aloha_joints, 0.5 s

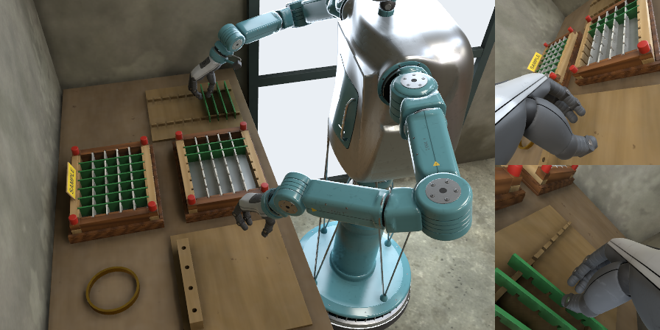R joints 35 56 -39 103 43 -57 29, 518 -329 60, 0 0 -100, 99 13 0, 13, tips 15 33 125, 21 61 125, 4 61 125. L joints 87 86 -97 119 90 -40 -14, 413 333 138, 0 0 -100, -74 68 0, 33, tips 15 -23 124, 21 -71 125, 4 -71 126. Torso joints 318. Base. Camera 507 1091 1065, -7 -72 -69, -100 10 0
[1.513, 1.510, -1.688, 2.074, 1.572, -0.690, -0.246, 0.35, 0.015, -0.023, 0.124, 0.021, -0.071, 0.125, 0.004, -0.071, 0.126, 0.603, 0.986, -0.683, 1.793, 0.750, -0.999, 0.512, 0.13, 0.015, 0.033, 0.125, 0.021, 0.061, 0.125, 0.004, 0.061, 0.125, 0.318, 0.000, 0.000, 0.000]

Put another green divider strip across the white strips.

[1.513, 1.509, -1.688, 2.073, 1.571, -0.689, -0.246, 0.35, 0.015, -0.023, 0.124, 0.021, -0.071, 0.125, 0.004, -0.071, 0.126, 0.576, 0.962, -0.701, 1.753, 0.704, -0.945, 0.514, 0.14, 0.015, 0.033, 0.125, 0.021, 0.061, 0.125, 0.004, 0.061, 0.125, 0.319, 0.000, 0.000, 0.000]
